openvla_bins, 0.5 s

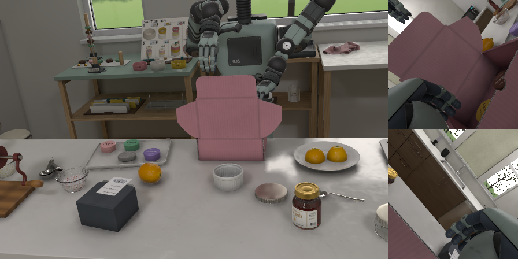R 55 -185 1291, 4 99 14, -22 15 -96, 33, tips 13 16 104, 18 62 106, 3 62 105, -10 61 102. L 214 -60 1477, -13 99 7, 53 1 85, 31, tips 13 -18 105, 18 -61 105, 3 -61 106, -11 -62 102. Base. Camera 655, -10 -92 -39

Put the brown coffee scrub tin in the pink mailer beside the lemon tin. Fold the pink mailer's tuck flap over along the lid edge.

127 130 127 128 128 128 96 128 128 128 128 128 128 128 127 128 128 128 128 128 129 127 128 128 128 96 128 128 128 128 128 128 128 128 128 128 128 128 128 128 128
